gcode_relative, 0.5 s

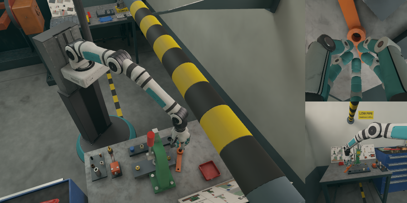R 808 -47 78, 12 -1 -99, -63 77 -8, 21, tips 0 -21 146, 17 -6 145, 10 13 146, -10 14 146, -12 -4 147. Base. Camera 997 -601 1065, -38 56 -73, 84 53 -3

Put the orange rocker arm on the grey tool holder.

G91 G1 X2.4 Y-9.9 Z-10.1 A5.4 B1.9 C-28.4 S65.7
M100 (thumb) 0.0 -1.6 0.5
M100 (index) 3.9 -1.9 -0.1
M100 (middle) 2.7 3.4 -0.4
M100 (ring) 0.7 -0.4 -1.6
